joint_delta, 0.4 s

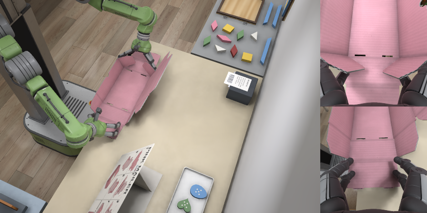R joints 23 19 35 18 74 -112 7, 528 -223 29, 0 67 -75, 100 0 0, 94, tips 18 -55 147, 18 55 146, -18 57 146, -18 -57 146. L joints 5 -4 56 30 62 -104 26, 523 115 37, 1 -49 -87, -100 -2 0, 126, tips 18 101 127, 18 -103 128, -18 -55 146, -18 53 146. Torso joints 785. Base. Camera 971 -721 1179, -19 50 -85, 92 39 2

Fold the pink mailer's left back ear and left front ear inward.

R501514470496492513480501t500500500i500500500m500480501r500524500 L550556427449628503408500t500500500i500500500m500502501r500502501 T499 B500500500
